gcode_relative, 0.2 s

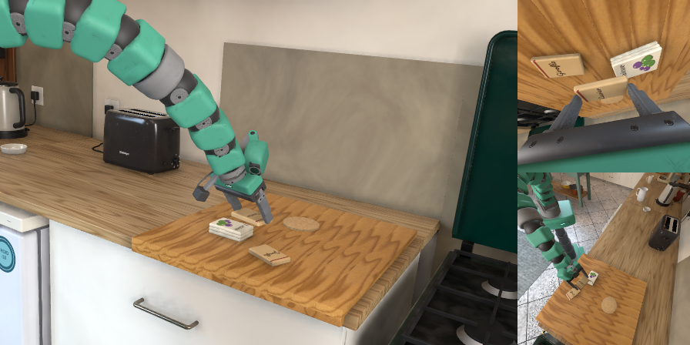R 721 120 1020, 47 33 -81, -57 82 0, 83. Camera 438 -931 1387, 26 93 -25, 97 -24 9

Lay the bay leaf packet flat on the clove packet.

G91 G1 X14.1 Y-35.3 Z-3.3 A0.2 B0.1 C-5.7 S73.0
